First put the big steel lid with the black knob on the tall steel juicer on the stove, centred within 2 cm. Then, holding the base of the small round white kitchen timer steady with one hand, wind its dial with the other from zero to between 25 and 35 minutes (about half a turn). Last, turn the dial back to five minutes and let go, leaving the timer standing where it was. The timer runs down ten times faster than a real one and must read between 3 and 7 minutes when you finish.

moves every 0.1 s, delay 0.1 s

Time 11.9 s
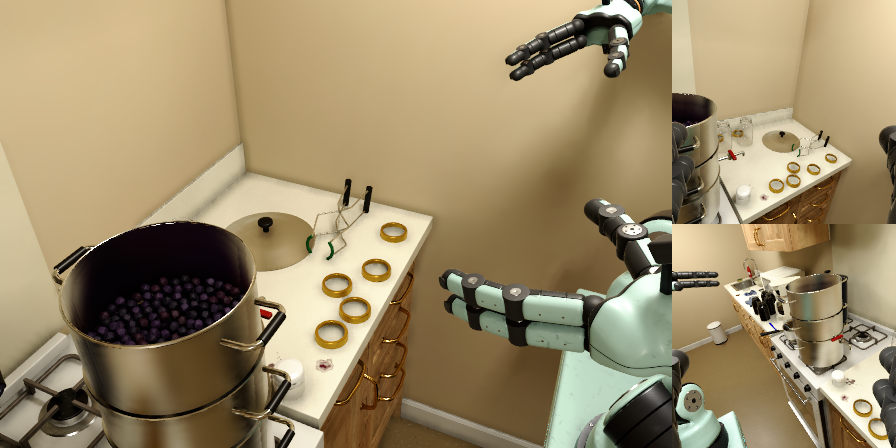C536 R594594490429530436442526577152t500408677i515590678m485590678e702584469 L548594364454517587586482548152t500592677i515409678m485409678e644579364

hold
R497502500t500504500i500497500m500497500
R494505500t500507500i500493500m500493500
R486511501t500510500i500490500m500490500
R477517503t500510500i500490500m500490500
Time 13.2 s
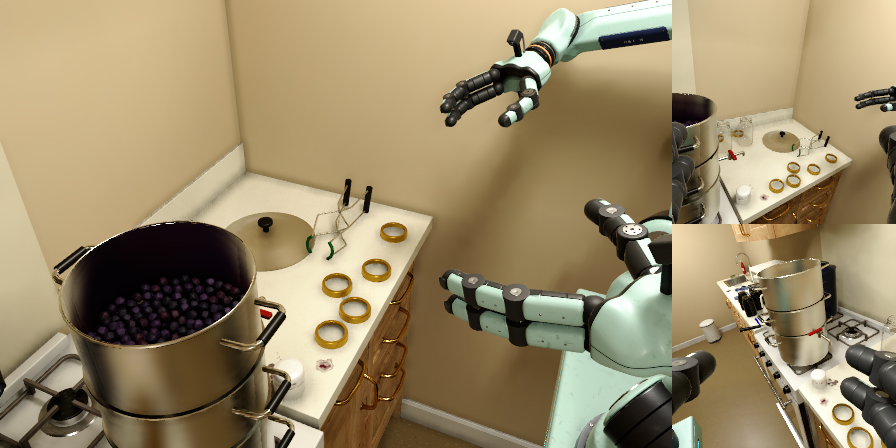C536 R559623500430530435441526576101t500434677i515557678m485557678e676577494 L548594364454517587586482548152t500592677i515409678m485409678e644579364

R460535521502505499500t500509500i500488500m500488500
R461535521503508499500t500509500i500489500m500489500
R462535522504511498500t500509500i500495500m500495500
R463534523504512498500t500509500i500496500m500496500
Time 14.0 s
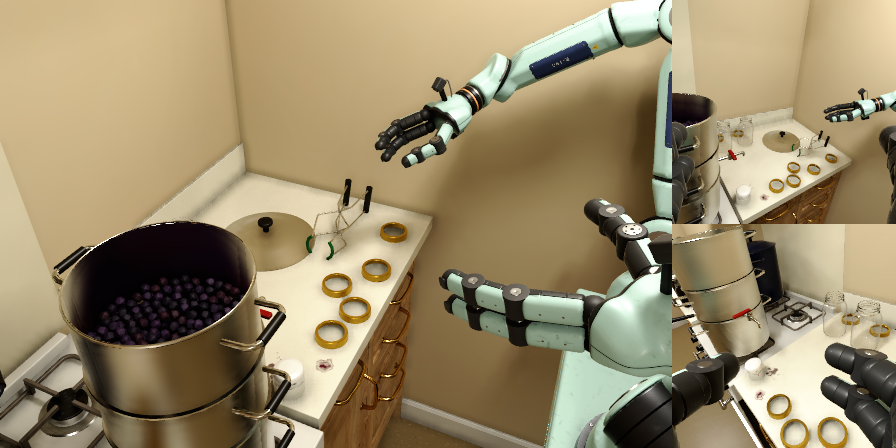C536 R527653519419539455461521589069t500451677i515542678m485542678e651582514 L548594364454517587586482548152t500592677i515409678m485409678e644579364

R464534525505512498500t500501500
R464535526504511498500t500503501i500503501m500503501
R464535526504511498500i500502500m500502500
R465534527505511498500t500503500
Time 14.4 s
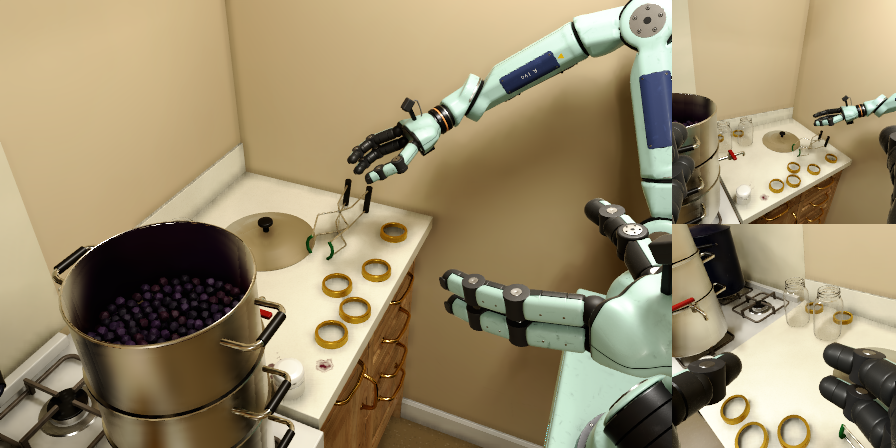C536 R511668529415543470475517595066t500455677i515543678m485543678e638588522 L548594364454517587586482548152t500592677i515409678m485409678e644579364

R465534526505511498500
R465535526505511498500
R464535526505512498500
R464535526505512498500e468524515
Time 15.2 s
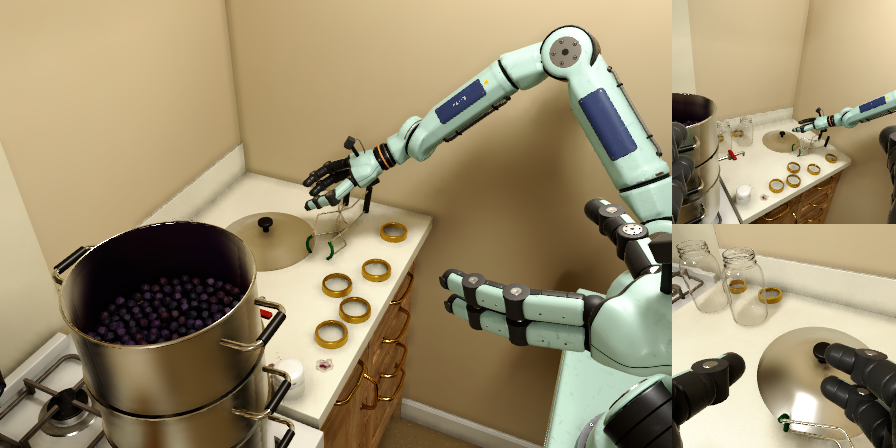C536 R482698551414551500504506600065t500456677i515543678m485543678e609607532 L548594364454517587586482548152t500592677i515409678m485409678e644579364

R467532520505510498500
R472528517504509499500
R479520512503507499500
R486513508503505500500
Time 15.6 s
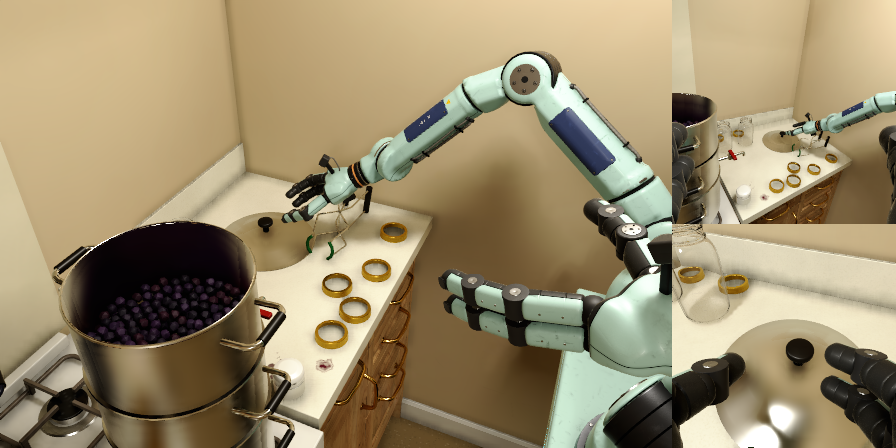C536 R471711558416553512515502599065t500456677i515543678m485543678e592616526 L547594364454517587586482548152t500592677i515409678m485409678e644579364

R492506505502503500500
hold
hold
hold
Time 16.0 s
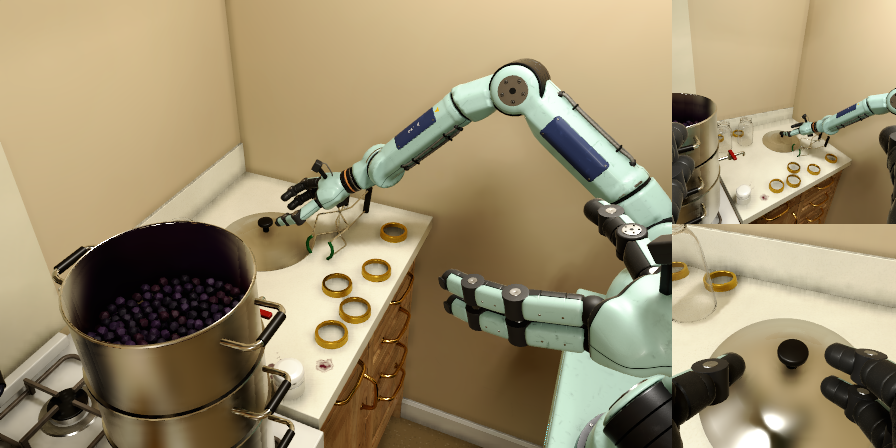C536 R469712559417553515517500598065t500456677i515543678m485543678e589617523 L548594364454517587586482548152t500592677i515409678m485409678e644579364

R500499500
R499500500
R497502501
R493506502
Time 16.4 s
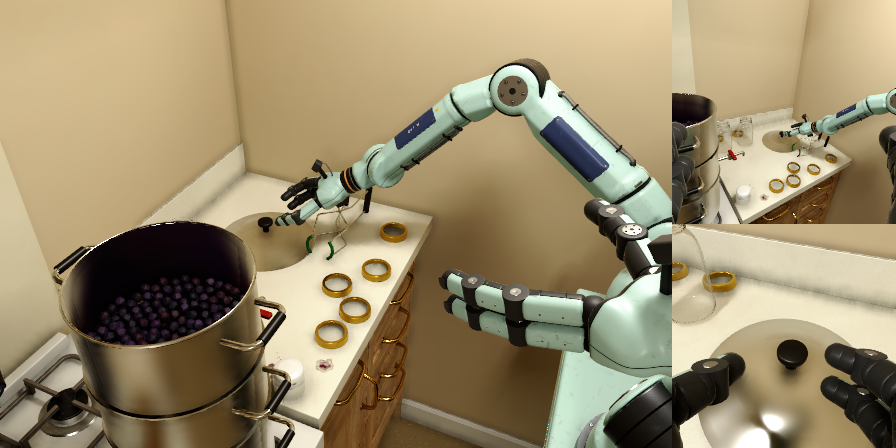C536 R468713559417553515518500598065t500456677i515543678m485543678e588618523 L548594364454517587586482548152t500592677i515409678m485409678e644579364

R487512504500500501500
R483517505
R480519506
R480517505500500501500
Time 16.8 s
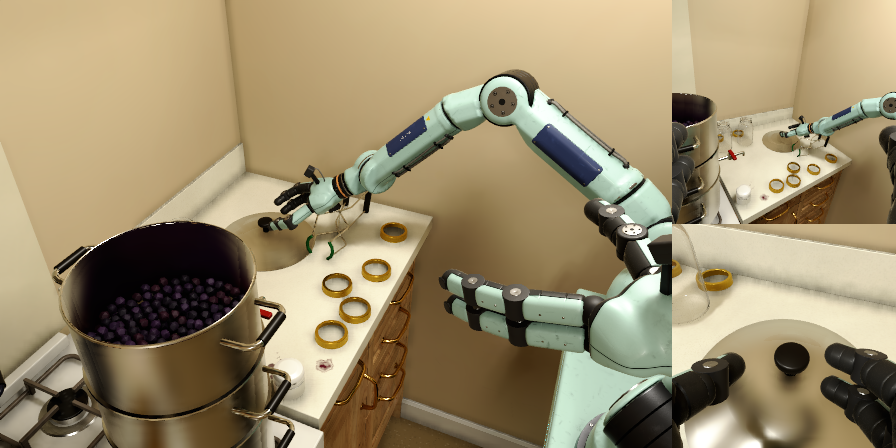C536 R461719561416553515517500598065t500456677i515543678m485543678e583626525 L548594364454517587586482548152t500592677i515409678m485409678e644579364

R481515504e489524504
R484512504e491521504
R487509502e493517503
R492506502e495511501
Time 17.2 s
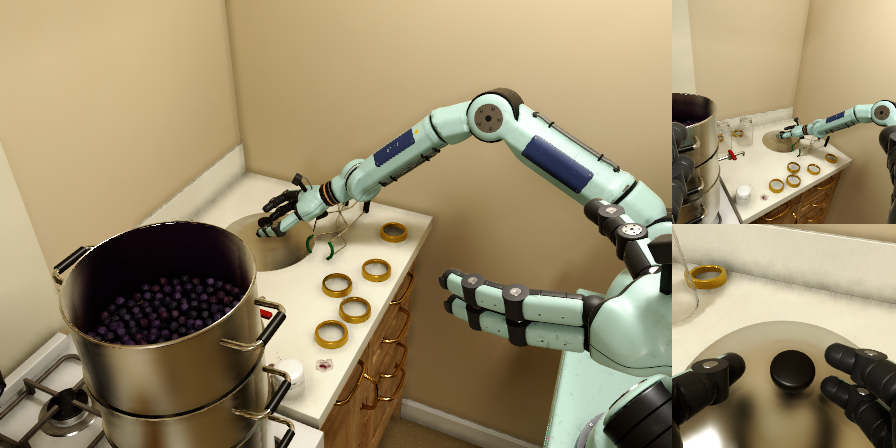C536 R454724563416552515517500598065t500456677i515543678m485543678e580635527 L548594364454517587586482548152t500592677i515409678m485409678e644579364

R496502501e497505500
Re499501500
hold
hold
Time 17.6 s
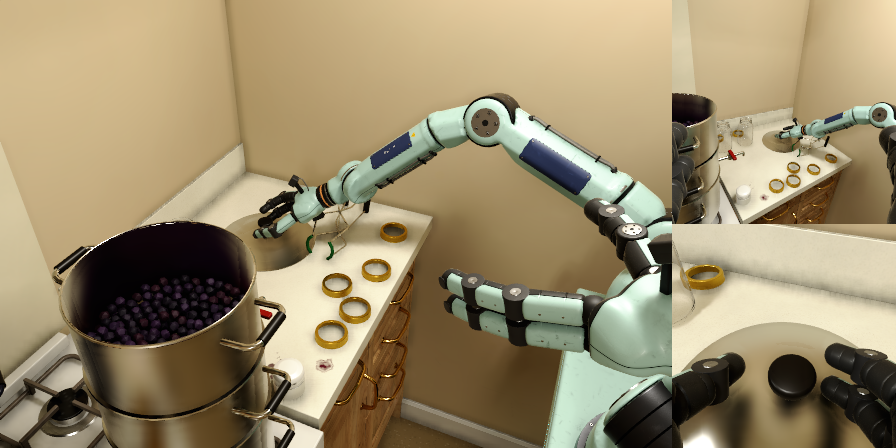C536 R454725563416552515517500598065t500456677i515543678m485543678e579636527 L548594364454517587586482548152t500592677i515409678m485409678e644579364

Rt500502500i500498500m500498500
R500500500t500506500i500495500m500495500
Rt500509500i500491500m500491500
Rt500511500i500489500m500489500
Rt500511500i500488500m500488500
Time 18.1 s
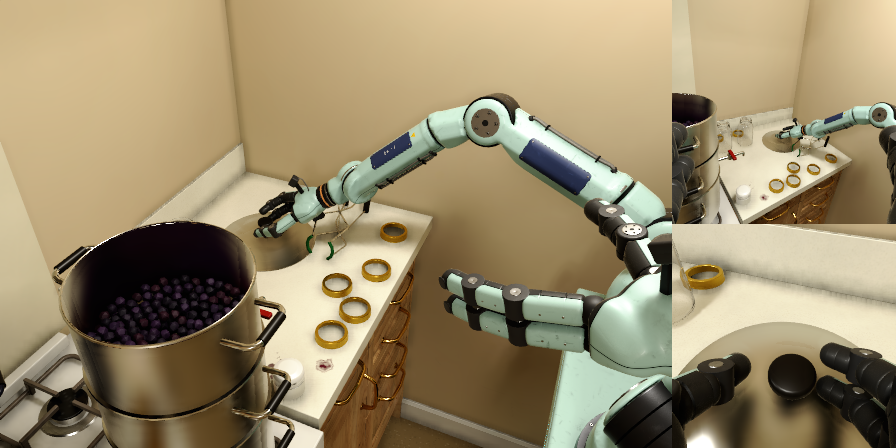C536 R453725563416552515517500598049t500464677i515536678m485536678e579636527 L548594364454517587586482548152t500592677i515409678m485409678e644579364

Rt500512500i500488500m500488500
Rt500512500i500488500m500488500
Rt500512500i500488500m500488500
Rt500501499i500499499m500499499
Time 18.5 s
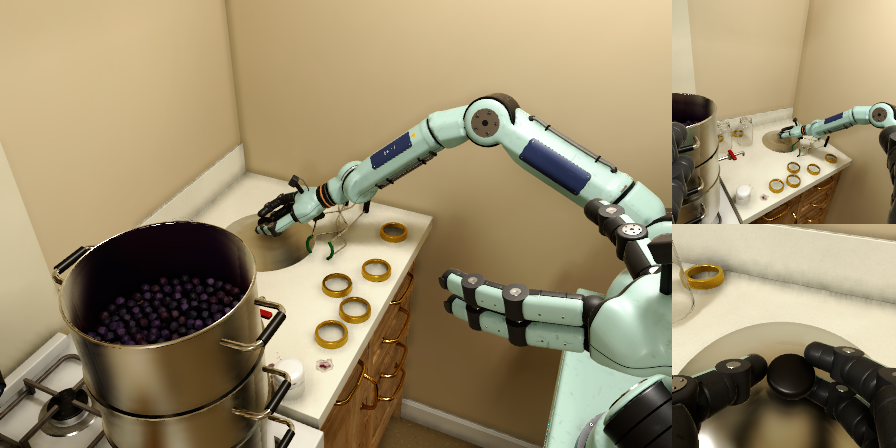C536 R454725563416552515518500598025t500476677i515524679m485524679e579636527 L548594364454517587586482548152t500592677i515409678m485409678e644579364

Rt500508496i500495497m500496497
Rt500515492i500489495m500490495
Rm500489496
hold
Rt500515495i500488497m500488497
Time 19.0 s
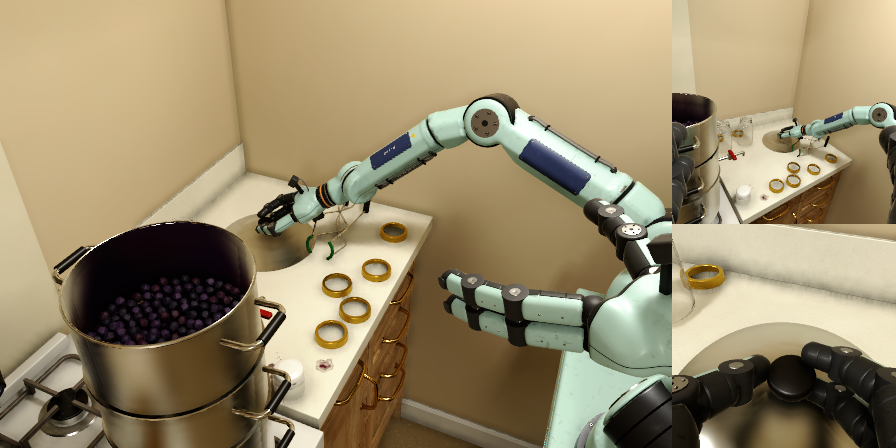C536 R453725563416552515517500598022t500478675i515523677m485523677e579636527 L548594364454517587586482548152t500592677i515409678m485409678e644579364

R499499500
R496496502501500501500m500487496e500503502
R492492504501500502500t500516494i500488497m500486496
R488484507500500503500t500517493m500484495
R488476507500500503500t500518493i500490497m500483495
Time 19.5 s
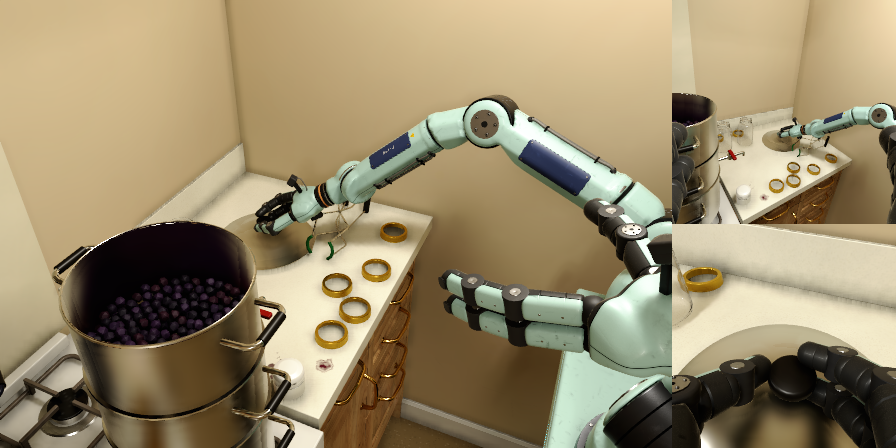C536 R451723564415550515517500598020t500479676i515518677m485524678e579638529 L547594364454517587586482548152t500592677i515409678m485409678e644579364

R493472505500500502500i500493497m500482494
R497471501500499501500t500518492i500492497m500481493
R499472499500498501500t500518493
R499471498500498501500
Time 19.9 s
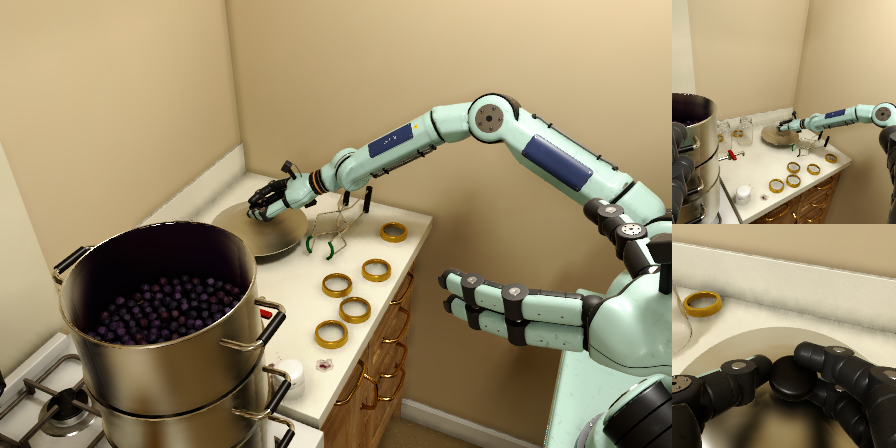C536 R448712566414548515517500599018t500480675i515517676m485524678e584637534 L547594364455517587586482548152t500592677i515409678m485409678e644579364

R499467496500498501500
R499464494500498500500e518501518
R500462491500497500500e516498514
R500456485500496500500e514493509
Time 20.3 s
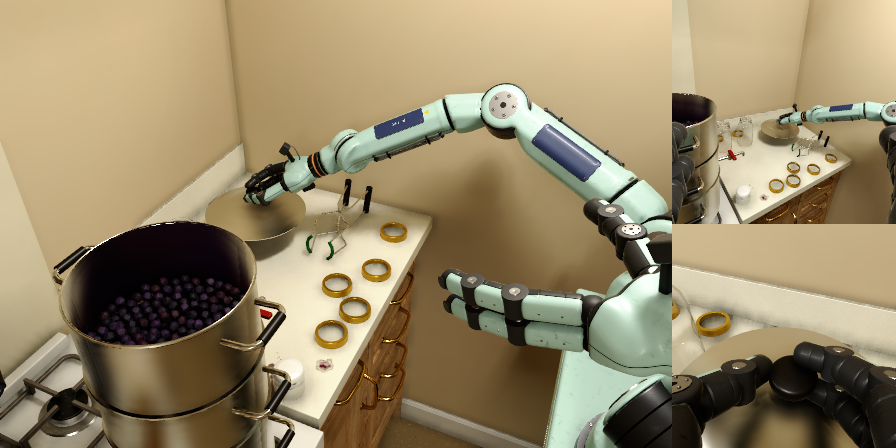C536 R447699564413548513514500599018t500480676i515517676m485524678e591637541 L548594364455517587586482548152t500592677i515409678m485409678e644579364

R500449479500496501500e513487504
R500447474500496501500e510483499
R500449471500496500500e507481495
R500451468500495500500e505480493
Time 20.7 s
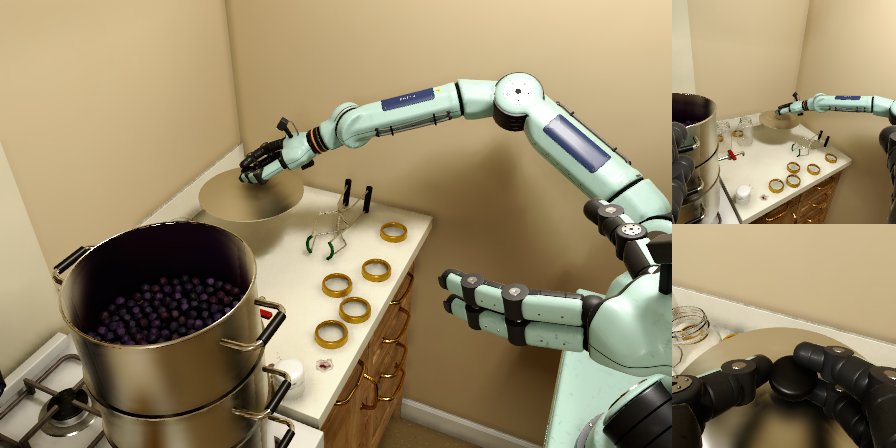C536 R447678555412547508509500600018t500480676i515517676m485524678e596630540 L548594364455517587586482548152t500592677i515409678m485409678e644579364

R500452467500496501500i500494498m500480493e504480491
R500454465500496501500e503480489
R500454462500496500500
R500456461500496500500
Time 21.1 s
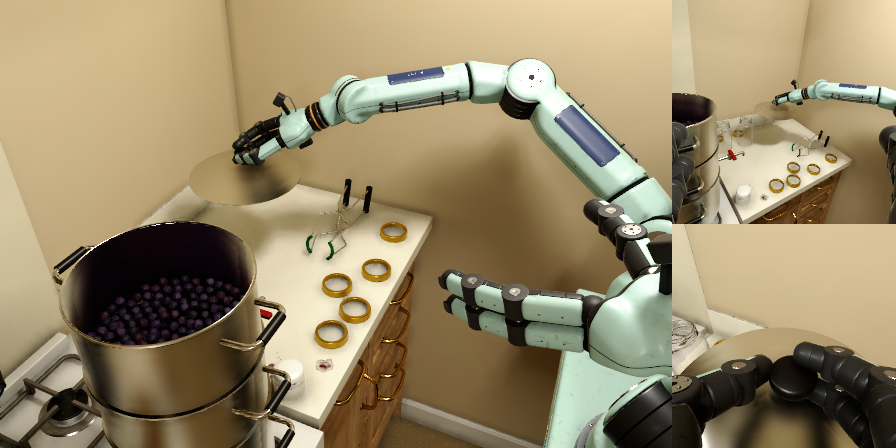C536 R447659541412547503503500600018t500480676i515517676m485524678e597621536 L548594364454517587586482548152t500592677i515409678m485409678e644579364

R500458460500496500500
R501460459500496500500
R501460457500496500500
R501462456500496501500
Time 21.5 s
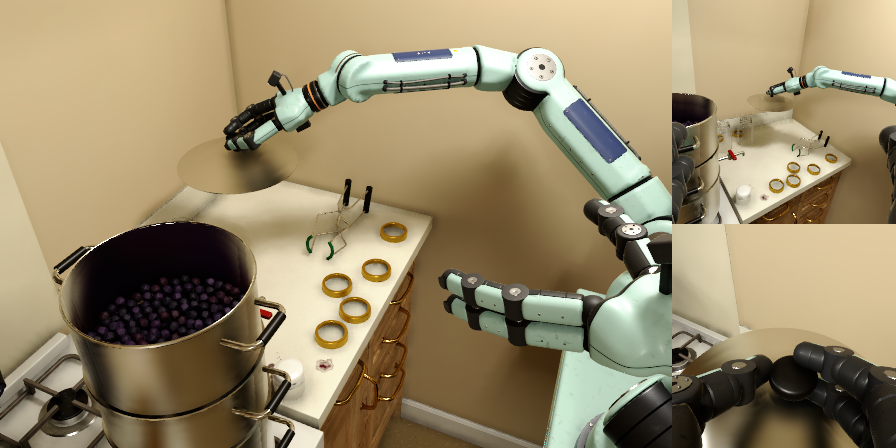C536 R447642524412547498498500600018t500480676i515517676m485524678e597614529 L547594364454517587586482548152t500592677i515409678m485409678e644579364

R500463454500496501500
R500465453500496500500
R500466453500496500500
R500468452500496500500
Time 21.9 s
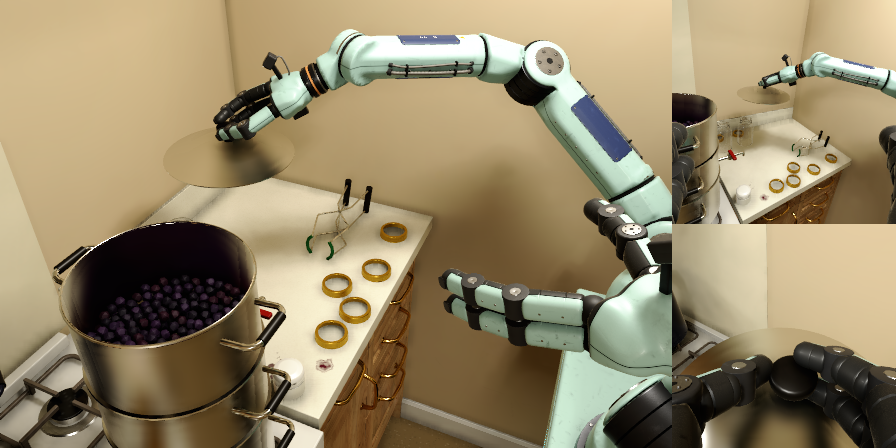C536 R447627504412546493492500600018t500480676i515517676m485524678e595609521 L547594364454517587586482548152t500592677i515409678m485409678e644579364

R500469451500496501500
R500471449500496501500
R500473449500496501500
R500475448500496500500
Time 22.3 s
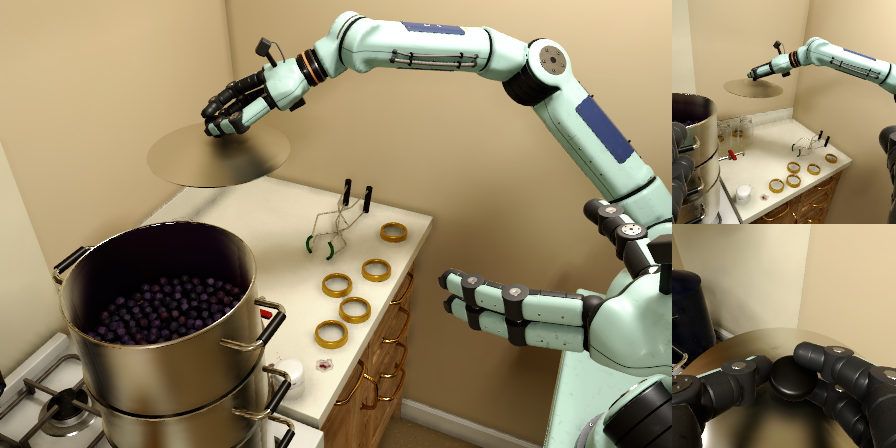C536 R447615483412546488486500599018t500480676i515517676m485524678e591606511 L548594364454517587586482548152t500592677i515409678m485409678e644579364

R499476448500497500500i500495499m500479492
R499479446500497501500
R499481445500496501500
R499484445500496501500
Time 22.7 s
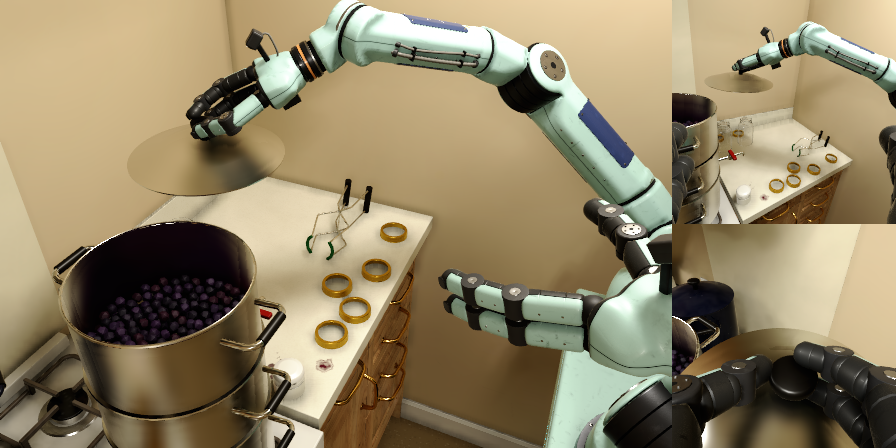C536 R446606461413546483481500598018t500480676i515517677m485524678e585605498 L547594364454517587586482548152t500592677i515409678m485409678e644579364

R498486444500496501500
R497490443500496501500
R497493443500496501500
R496497443500497501500
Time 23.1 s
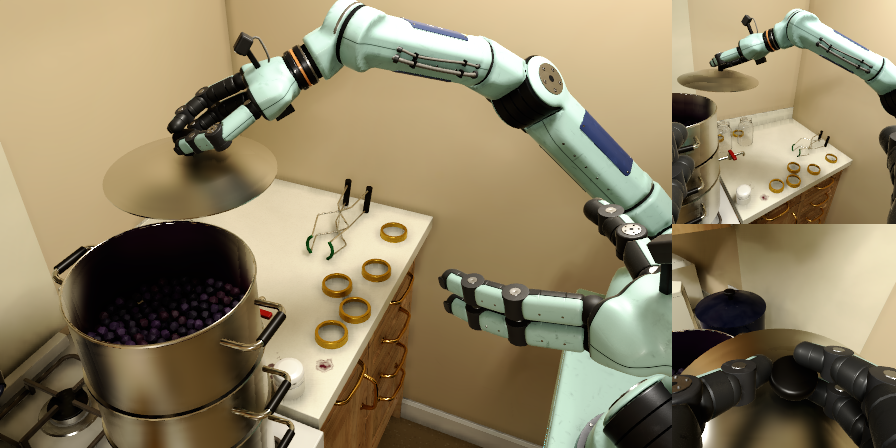C536 R445601437413545478475500597018t500480676i515517677m485524678e579606482 L547594364454517587586482548152t500592677i515409678m485409678e644579364

R496501444500497501500
R495507444500496501500
R495511448500497501500
R495514455
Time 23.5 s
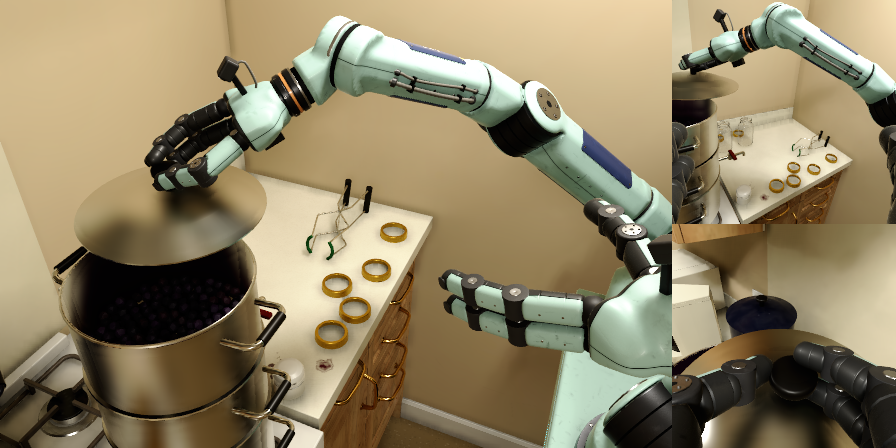C536 R443603414415545473470500595018t500480676i515517677m485524678e574612465 L548594364454517587586482548152t500592677i515409678m485409678e644579364

R496513465
R497510477
R498506487
R499502495
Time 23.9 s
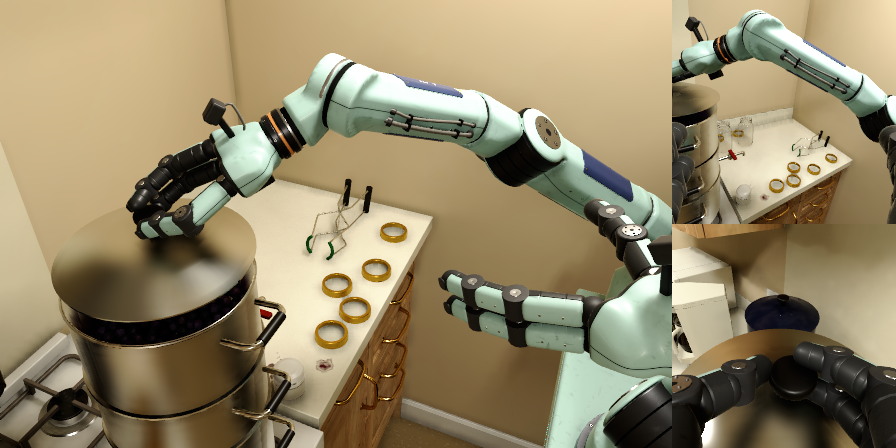C536 R441608400414544473470500595018t500480676i515517677m485524678e572615455 L547594364454517587586482548152t500592677i515409678m485409678e644579364

R500500498500499500500
R501499500
hold
hold
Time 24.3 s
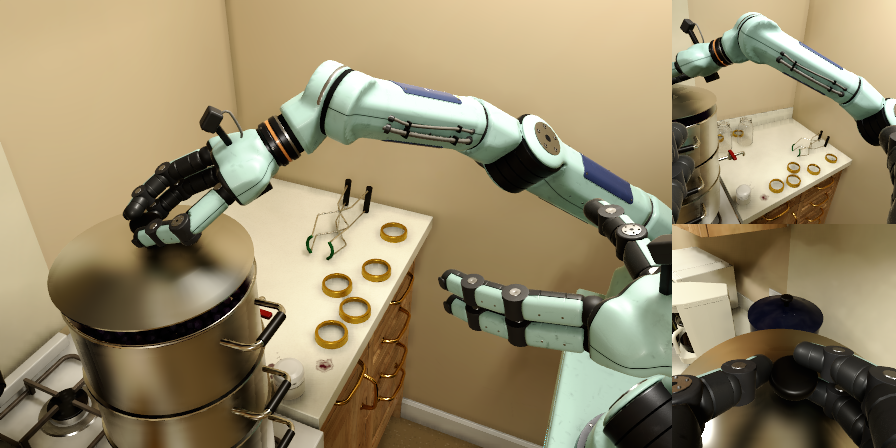C536 R441609399415544472469500595018t500480676i515517677m485524678e572616455 L547594364454517587586482548152t500592677i515409678m485409678e644579364

hold
hold
R501504500
R501509500
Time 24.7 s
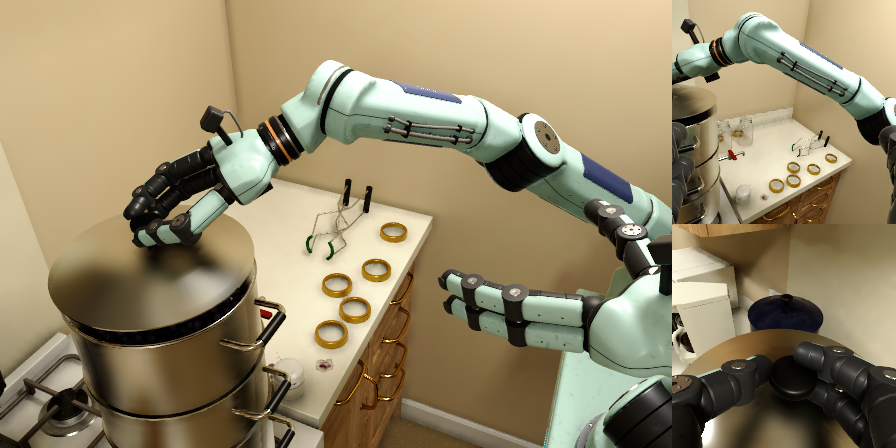C536 R441609399415544472469500595018t500480676i515517677m485524678e572616456 L547594364454517587586482548152t500592677i515409678m485409678e644579364

R501513501
R501515501i500496499m500478491e503493512
R501513500e503494509
R501509500
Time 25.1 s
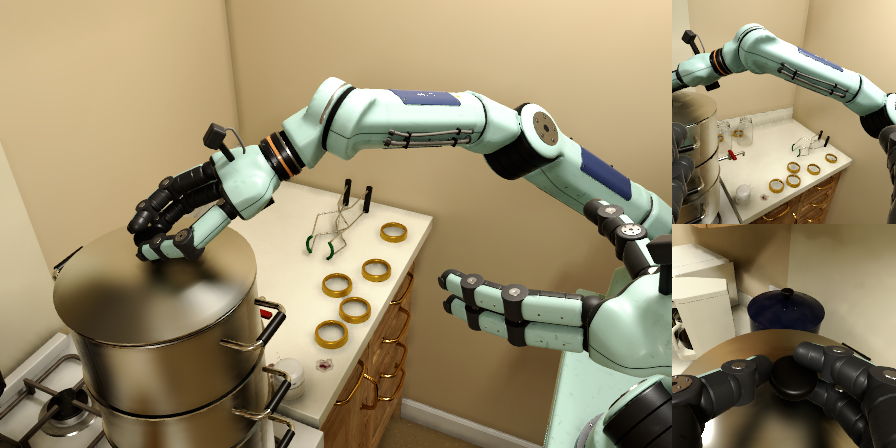C536 R441615399415544472469500595018t500480676i515517677m485524678e573613461 L547594364455517587586482548152t500592677i515409678m485409678e644579364

hold
hold
hold
R500504501t500514495i500497500m500483494 L500505499501501500500t500498500i500502500m500502500
